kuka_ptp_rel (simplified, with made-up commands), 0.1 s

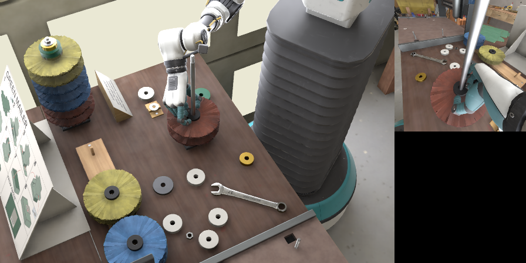R joints 0 27 119 52 -72 15, 432 -205 91, -7 49 -87, 98 17 2, 30, tips 16 16 107, 16 78 108, 6 44 74, -10 40 66, -21 39 59. Torso joints 340. Base. Camera 1187 284 1242, -50 -32 -81, -53 85 0

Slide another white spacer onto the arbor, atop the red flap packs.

PTP_REL {A1 0.27, A2 3.08, A3 0.00, A4 2.40, A5 0.98, A6 1.10}
GRIP(29.7)
